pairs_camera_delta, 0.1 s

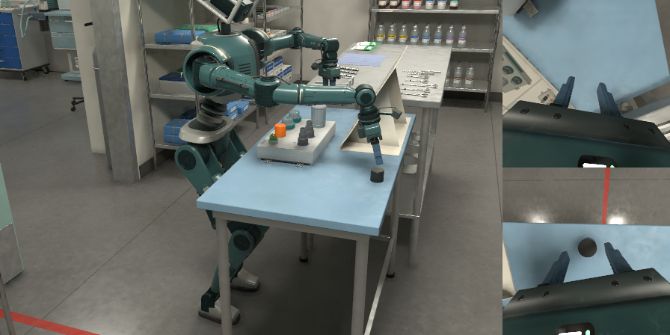R 408 -36 1731, 28 90 35, -12 39 -91, 66. L 337 -320 2335, 3 93 38, -39 -34 86, 43. Base. Camera 728, -3 -92 -38

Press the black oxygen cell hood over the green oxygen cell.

R: position x=+1 y=+8 z=+2 rotation rx=-0.4 ry=-0.1 rz=-0.2 | base forward=+0 left=+0 turn_left=+0.0
